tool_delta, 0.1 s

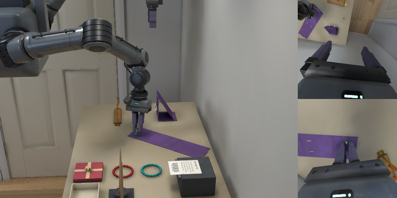R -52 761 1374, -6 98 -18, -95 0 32, 14. L 11 394 1668, 0 100 0, -6 0 100, 94. Base. Camera 798, 0 42 91, 100 1 0

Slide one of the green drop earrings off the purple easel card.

R500500500500500500497 L500500500
